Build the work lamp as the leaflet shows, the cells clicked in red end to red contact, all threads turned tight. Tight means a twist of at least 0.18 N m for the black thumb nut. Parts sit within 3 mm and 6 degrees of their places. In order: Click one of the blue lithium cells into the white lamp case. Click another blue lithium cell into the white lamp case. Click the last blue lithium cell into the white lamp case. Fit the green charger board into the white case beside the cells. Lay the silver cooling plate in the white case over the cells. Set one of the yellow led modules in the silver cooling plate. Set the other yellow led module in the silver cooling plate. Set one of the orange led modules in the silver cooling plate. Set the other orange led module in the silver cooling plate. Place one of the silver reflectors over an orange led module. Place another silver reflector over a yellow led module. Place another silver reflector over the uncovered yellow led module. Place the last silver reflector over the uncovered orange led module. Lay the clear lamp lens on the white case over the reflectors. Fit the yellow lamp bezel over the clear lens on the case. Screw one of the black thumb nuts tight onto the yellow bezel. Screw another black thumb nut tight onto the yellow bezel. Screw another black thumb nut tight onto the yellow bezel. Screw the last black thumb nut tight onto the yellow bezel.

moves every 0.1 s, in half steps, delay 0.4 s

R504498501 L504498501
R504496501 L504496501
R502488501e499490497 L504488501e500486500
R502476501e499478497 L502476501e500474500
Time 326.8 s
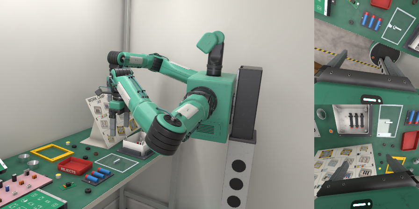C514 R450596620500600500466500406110e502551697 L469605524501600500533500594110e512577446

R504464501e499468497 L502464501e500462500
R504456501e499464497 L504456500e500454500
R504450501e499460497 L504448500e502446501
R504452501e499460497 L504450501e500448500
R502452501e499458497 L502452501e500450500
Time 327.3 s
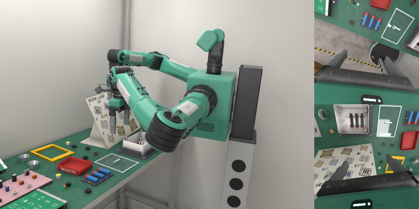C514 R450591620500600500466500406110e502546697 L469601524501600500533499594110e512572446

R501454503e499458497 L504456501e500452500
R504456501e499460497 L502456501e500452500
R504460501e499462497 L504458501e500456500
R504460501e499464497 L504460501e500458500
R504464501e498466499 L504464501e500462500
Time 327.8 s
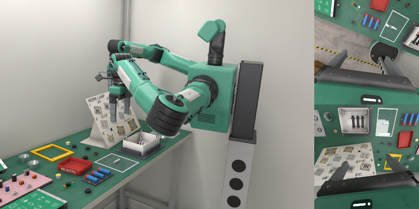C514 R450579620500600500466500406110e502535697 L469588524501600500533500594110e512560446

R504460501e498462499 L502460501e500458500
R502456501e499458497 L504456501e500454500
R504454501e499460497 L504454501e500452500
R504458501e499462497 L504458501e500456500
R503462503e499464497 L504462501e500460500
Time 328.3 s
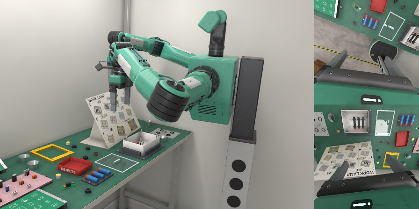C514 R450569620500600500466500406110e502524697 L469578524501600500533499594110e512549446

R501464503e499466497 L504464501e500462500
R502462501e497468497 L502462501e500460500
R504460501e497464497 L502460501e500458500
R504460501e498462499 L504460501e500458500
R504456501e499458497 L504454501e500452500
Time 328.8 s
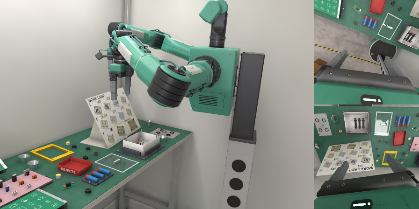C514 R450558620500600500466500406110e502514697 L469568524501600500533499594110e512539446

R504456501e499460497 L504456501e500454500
R504462501e499464497 L504462501e500460500
R504472501e496472499 L504472501e500470500
R504482501e496480499 L504482501e500480500
hold
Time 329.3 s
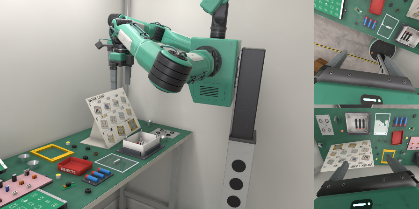C514 R450547620500600500466500406110e502503697 L469557524501600500533499594110e512528446

hold
hold
hold
hold
B500501499
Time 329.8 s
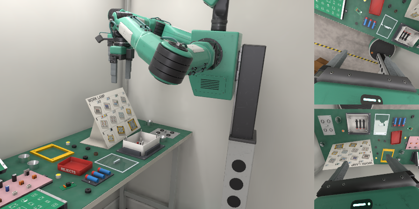C514 R450544620500600500466500406110e502499697 L469554524501600500533499594110e512525446

B498507493
B496516483
B493525473
B491534464
B490542457
B489549449
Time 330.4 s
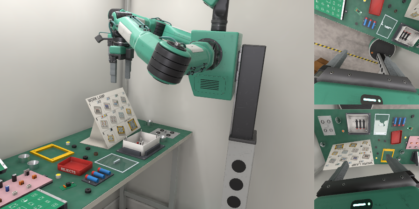C514 R450544620500600500465500406110e502499696 L468553525501600500534500594110e511525446

L501498498 B488555442
B487560437
B486564433
B486565431
B486566430
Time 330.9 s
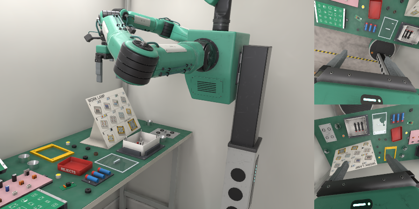C514 R454544618500600500449500414110e519499684 L454553521501600500550499587110e481525437

B486565432
B486563433
B487559437
B488554443
B489549449
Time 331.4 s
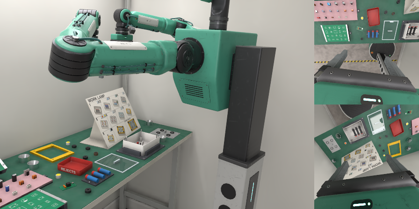C514 R458544616500600500429500429110e537499664 L434553522501600500570499571110e439524433

B490541457
B492533465
B494524474
B496514484
hold
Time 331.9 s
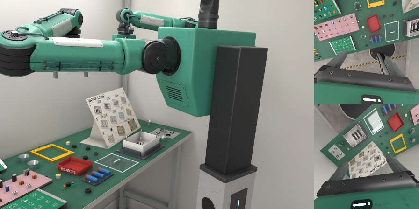C514 R460544613500600500417500445110e549499645 L418553526501600500583499556110e406523438

hold
hold
hold
hold
hold
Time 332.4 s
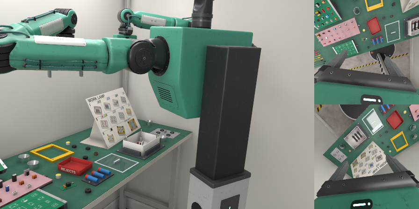C514 R462544613500600500414500449110e551499639 L415553528501600499586500551110e397523440

L503498497
hold
hold
hold
L503502497500500500460
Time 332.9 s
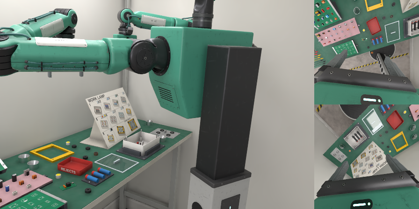C514 R461544613500600500414500449110e551499639 L415553527501600500586499551110e397525440

L508522497500500500460
L516546498500498500460
L524578499500492500460
L529600498500486500472
L533614498500482500500e514558486
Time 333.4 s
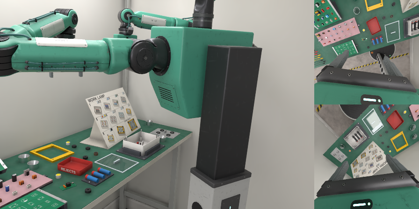C514 R462544613500600500414500449110e551499639 L415555527501600500586499551080e397527441

L534620496499480502500e514530482
L534622494499480502500e511518483
L536620497502480501500
L536620497502480501500
L534620496500480500500e522574500
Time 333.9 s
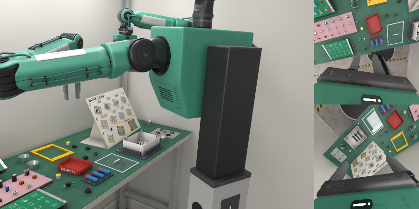C514 R461544613500600500414500449110e551499639 L422582527501600499579500562034e400542439

L533620498500480500500e533598498
L533620498500480500500e543602495
L536620497502478501500e550594493
L536618497502480501500e556588494
L534616496500482500500e555582496
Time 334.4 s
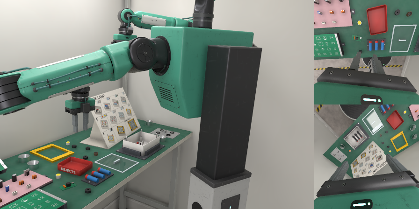C514 R461544613500600500414500449110e551499639 L431614526501600499566500575034e405557437

L531608497499486502500
L525584497499490502500
L519558496
L509528499
L504508500
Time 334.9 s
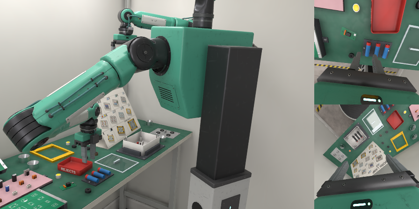C514 R462544613500600500414500449110e551499639 L439646526501600500552500585034e419579436

hold
hold
hold
hold
L503496499
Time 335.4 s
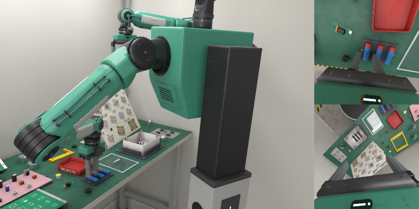C514 R462544613500600500414500449110e551499639 L441654526501600500550500587034e423584436

hold
L503496499
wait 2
L502514501502500501500
L504532501503498499500
L504538500
L503534499
L502520501
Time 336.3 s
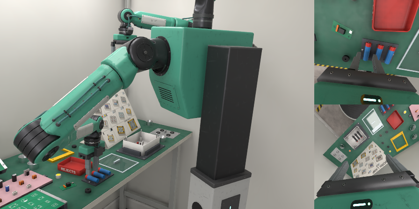C514 R462544613500600500414500449110e551499639 L441654526501600500550500587034e423584436

hold
hold
L503498499499500502466
hold
hold
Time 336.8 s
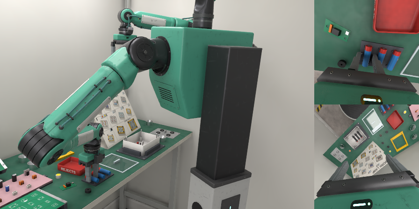C514 R462544613500600500414500449110e551499639 L442662526502600501549499587034e426587436

hold
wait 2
L503472499
L504442501
L509412514
L519398533500500500500
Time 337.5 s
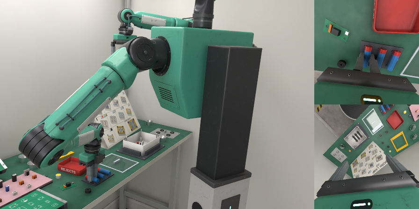C514 R462544613500600500414500449110e551499639 L442662526501600500549499587017e426587436

L536416568
L551446597
L559472615
L562488618
L562496618e527558641
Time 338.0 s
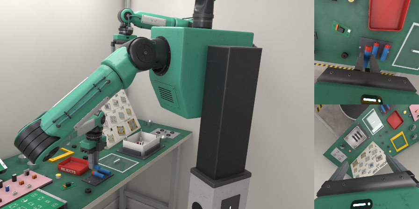C514 R462544613500600500414500449110e551499639 L444643531501600501549499587017e423588443

L563498619e497522647
L560498617e482498647
L560498617e494494643
L562496618e523502635
L562496618503502499500e545506627
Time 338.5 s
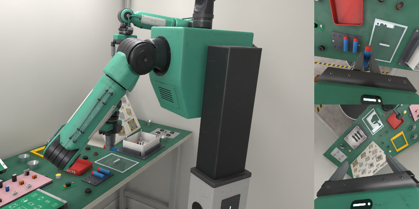C514 R462543613500600500414500449110e551498639 L459638561501600500549500587017e429607480

L561496614e553504617
L557498608e554496609
L546498586
L531498559
L517498528
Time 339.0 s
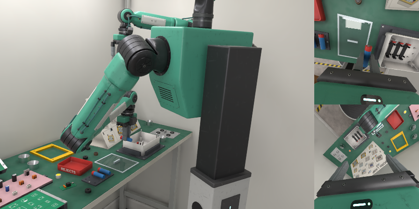C514 R462544613500600500414500449110e551499639 L474638593501600500550500586017e435607515

hold
hold
hold
hold
hold
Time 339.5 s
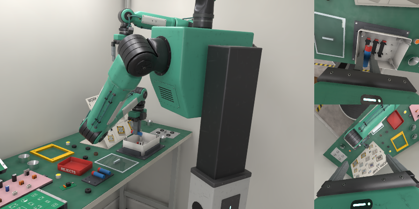C514 R462544613500600500414500449110e551498639 L483638610501600501551499586017e442606528

L500500500
hold
L501500498
hold
hold
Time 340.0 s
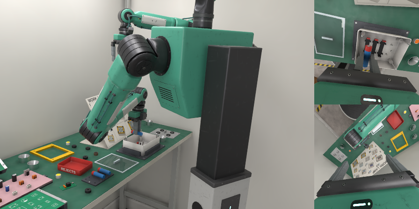C514 R462544613500600500414500449110e551498639 L483638609501600501550499586017e442606528

hold
L503512499500498504500
L504530500502498507500
L502546501506500511500
L500554500509500514500
L501554498509500514500
L501550498508500514500
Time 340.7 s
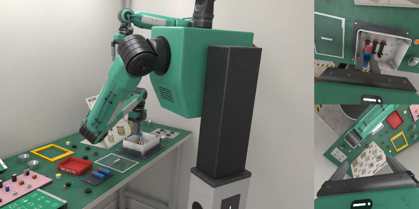C514 R462544613500600500414500449110e551498639 L483640610499600501550500587017e443606528

L501540498505500510500
L503526499504500506500
L503512497e497498501
L504504495
L506500496497500497500
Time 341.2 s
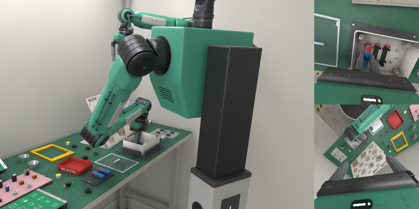C514 R462544613500600500414500449110e551498639 L483654610487599507550500587017e445609524

L508500495495500492500
L505502498490500481500
L501506498486500475500
L500510500490500481500
L497512501
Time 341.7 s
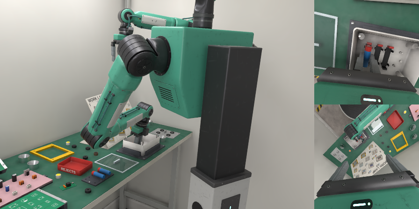C514 R462544613500600500414500449110e551498639 L484657609488599507550500587017e445609524

L498516499
L499522497
L499522497
hold
L499508497
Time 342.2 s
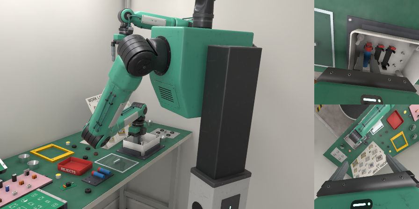C514 R462543613500600500414500449110e551498639 L484659610501600501550499587017e446609524

L499502497
hold
hold
hold
hold
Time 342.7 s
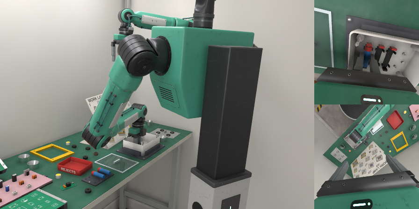C514 R462544613500600500414500449110e550499639 L484660610501600501550499587017e446609524

L501498498
hold
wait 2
L501498498500500500510
L501498498500500500507
hold
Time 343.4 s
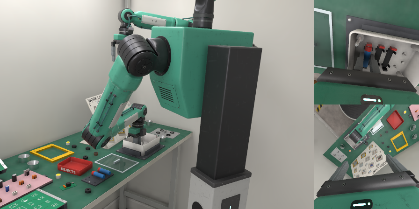C514 R462544613500600500414500449110e551499639 L484660610501600500550499587017e446609524

L501480498
L501458498
L500426500
L501400498
L495384490e474476524
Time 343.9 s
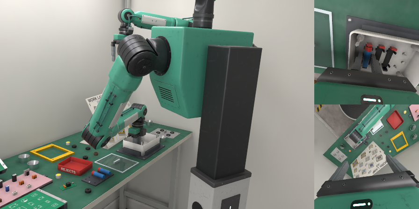C514 R462544613500600500414500449110e551498639 L484659609501600500550499587024e446609524

L487386473498500499510e438454523
L471422442e397438495
L455468410499500502500e375428456
L446508391e387440422
L445530387e417464399
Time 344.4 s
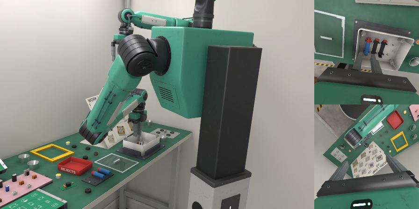C514 R462544613500600500414500449110e551499639 L482634607501600501550499587034e438603528

L449542388e441484385
L450542391498498499500e456484382
L449542393e460476382
L449540393
L449540393e474466378
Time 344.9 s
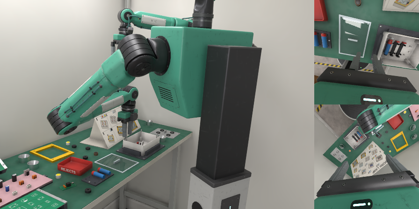C514 R461544613500600500414500449110e551499639 L469635581501600501550499587034e413592507

L449540394e479458383
L452538398
L455536401
L463530419
L475520443
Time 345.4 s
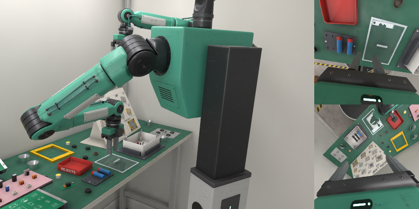C514 R461544613500600500414500449110e551499639 L455647553501600500549499587034e405583475

L486510469
hold
hold
hold
L503498499
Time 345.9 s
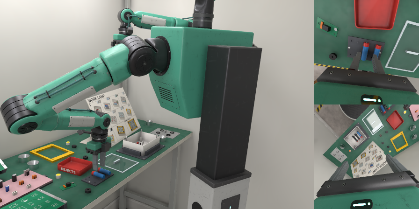C514 R462544613500600500414500449110e551499639 L447653535501600500549500587034e402572458

hold
hold
L504498500
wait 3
L504514500
L504532500501502498500
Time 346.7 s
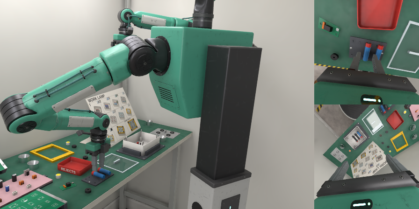C514 R462544613500600500414500449110e551499639 L447654534501600500549500587034e402571457

L504538500
L503534499
L503522497
L503506499
hold
L502496501501500503466
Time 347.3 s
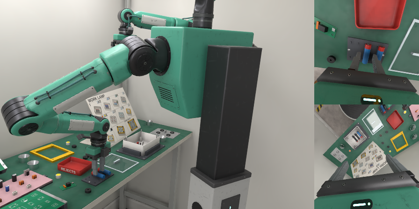C514 R462544613500600500414500449110e551499639 L447659535502600500550499587034e403573458

hold
L503498499500500500500
hold
hold
hold
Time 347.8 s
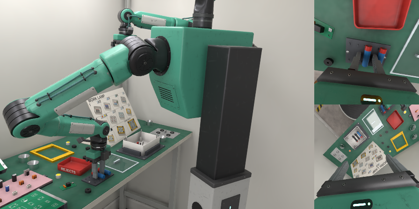C514 R462544613500600500414500449110e551499639 L447662534501600500550499587026e404575458

L502474501
L503446503
L509414514
L520400531
L535412565e494526564
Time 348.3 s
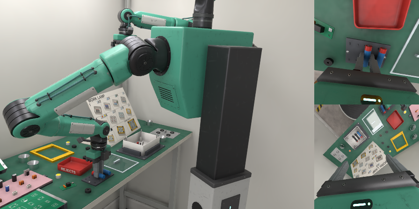C514 R462544613500600500414500449110e551499639 L447660534502600500550499587017e404574458

L550442592e510560602
L558472610e525578623
L562490618e539578631
L563498619e546566631
L564498617
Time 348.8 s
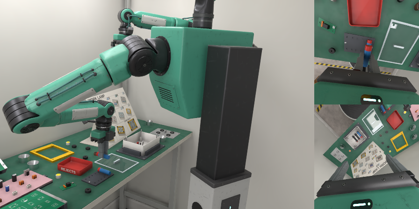C514 R462544613500600500414500449110e551499639 L453640547501600500550499587017e402577469

L562498616
L562498616
L560498616
L562498618e562508618
L559498613e562498612
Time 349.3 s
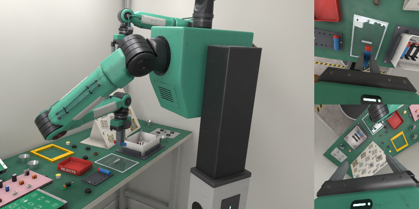C514 R462544613500600500414500449110e551498639 L469639578501600500550500587017e414593503

L554496604e561492598
L546496582e551490578
L532498555
L515498527
L503498508
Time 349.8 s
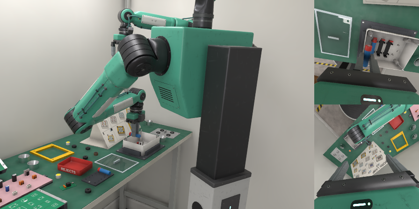C514 R462544613500600500414500449110e551498639 L484639609501600499550500587017e431595533

hold
hold
hold
hold
L501512498501500503500
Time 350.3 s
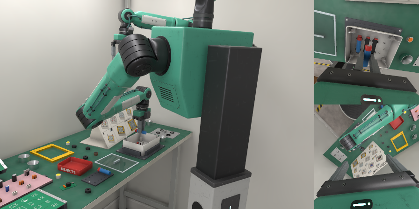C514 R462544613500600500414500449110e551498639 L488639617501600500550499587017e436594540

L498528499503500508500
L498544499506500511500
L498554499509500514500
L501556498509500514500
L501550498508500514500
L501538498505500510500
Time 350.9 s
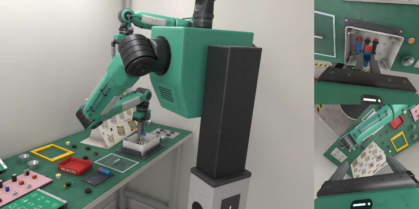C514 R462544613500600500414500449110e551498639 L488643617498600502550500587017e437596539

L503526499504502506500
L503512497
L504504495
L506500496499498497500
L508500497495498492500
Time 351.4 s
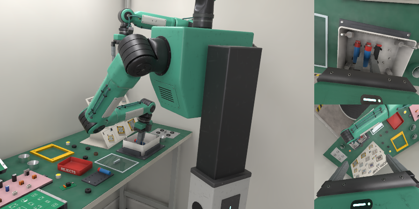C514 R462544613500600500414500449110e551498639 L488656617487599508550500587017e440599537

L505502498490500481500
L501506498486502475500e495496502
L498510499490500481500
L497510501
L499516497
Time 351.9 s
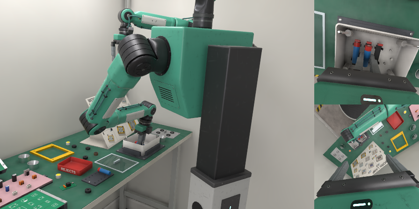C514 R462544613500600500414500449110e551498639 L489657616491599506550500587017e440600537

L499522497
L499520497
hold
L501508498
L501502498
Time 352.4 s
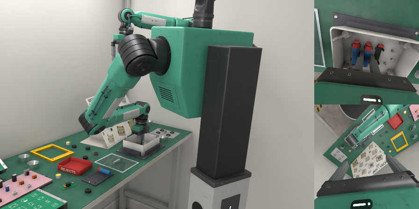C514 R462543613500600500414500449110e551498639 L488660616502600501550499587017e440600536

hold
hold
hold
L501498498
hold
